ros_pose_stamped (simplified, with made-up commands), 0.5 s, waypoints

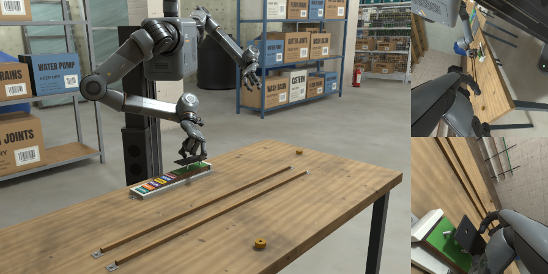R 205 -372 75, -28 -41 -87, 75 -66 7, 26, tips 17 17 108, 27 76 109, 6 45 64, -14 43 57. L 384 301 218, 47 -26 -84, 35 93 -9, 36, tips 17 -10 113, 27 -82 114, 6 -44 74, -13 -40 66. Base. Camera 531 -1569 525, -21 94 -28, 98 21 -2
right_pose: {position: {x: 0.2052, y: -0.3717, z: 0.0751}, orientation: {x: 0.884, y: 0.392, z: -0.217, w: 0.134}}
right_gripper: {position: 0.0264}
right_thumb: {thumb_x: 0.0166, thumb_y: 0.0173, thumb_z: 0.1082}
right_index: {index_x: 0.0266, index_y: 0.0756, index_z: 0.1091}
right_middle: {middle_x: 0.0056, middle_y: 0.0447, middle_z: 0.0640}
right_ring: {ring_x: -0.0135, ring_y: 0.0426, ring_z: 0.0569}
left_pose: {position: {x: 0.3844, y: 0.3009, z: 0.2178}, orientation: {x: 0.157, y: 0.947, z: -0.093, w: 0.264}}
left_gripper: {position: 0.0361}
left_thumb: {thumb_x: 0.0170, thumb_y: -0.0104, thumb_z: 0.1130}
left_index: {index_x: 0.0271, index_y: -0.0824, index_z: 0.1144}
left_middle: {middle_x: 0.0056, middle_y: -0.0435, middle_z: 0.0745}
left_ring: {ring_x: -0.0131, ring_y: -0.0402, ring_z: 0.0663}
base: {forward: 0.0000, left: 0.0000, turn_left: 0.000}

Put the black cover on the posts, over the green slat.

right_pose: {position: {x: 0.2049, y: -0.3520, z: 0.0647}, orientation: {x: 0.884, y: 0.392, z: -0.215, w: 0.134}}
right_gripper: {position: 0.0112}
right_thumb: {thumb_x: 0.0193, thumb_y: 0.0310, thumb_z: 0.1042}
right_index: {index_x: 0.0256, index_y: 0.0615, index_z: 0.1040}
right_middle: {middle_x: 0.0056, middle_y: 0.0448, middle_z: 0.0642}
right_ring: {ring_x: -0.0133, ring_y: 0.0418, ring_z: 0.0575}
left_pose: {position: {x: 0.3842, y: 0.3016, z: 0.2180}, orientation: {x: 0.157, y: 0.947, z: -0.092, w: 0.265}}
left_gripper: {position: 0.0367}
left_thumb: {thumb_x: 0.0171, thumb_y: -0.0103, thumb_z: 0.1130}
left_index: {index_x: 0.0268, index_y: -0.0824, index_z: 0.1144}
left_middle: {middle_x: 0.0056, middle_y: -0.0435, middle_z: 0.0746}
left_ring: {ring_x: -0.0134, ring_y: -0.0407, ring_z: 0.0661}
base: {forward: 0.0002, left: 0.0000, turn_left: 0.000}
